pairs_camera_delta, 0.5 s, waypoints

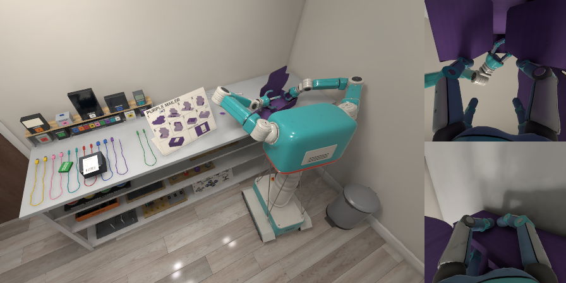R 604 -365 1629, -37 19 91, -20 94 -28, 10, tips 0 -11 119, 13 0 119, 0 12 118, -12 0 120. L 453 -312 1472, 87 -27 42, -41 9 91, 98, tips 0 54 124, 55 0 124, 0 -58 123, -58 0 124. Base. Camera 973, 0 -69 -73

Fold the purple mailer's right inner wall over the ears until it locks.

R: position x=-1 y=+14 z=+14 rotation rx=+0.5 ry=-0.2 rz=+0.3 grip=-10 thumb thumb_x=+0 thumb_y=+22 thumb_z=-18 index index_x=-34 index_y=+0 index_z=-31 middle middle_x=+0 middle_y=-31 middle_z=-27 ring ring_x=+33 ring_y=+0 ring_z=-32 | L: position x=+0 y=+6 z=+6 rotation rx=-0.3 ry=-0.2 rz=+0.4 grip=+3 thumb thumb_x=+0 thumb_y=+4 thumb_z=+0 index index_x=+14 index_y=-2 index_z=-3 middle middle_x=+0 middle_y=+0 middle_z=+0 ring ring_x=+0 ring_y=+0 ring_z=+0 | base forward=+0 left=+0 turn_left=+0.0
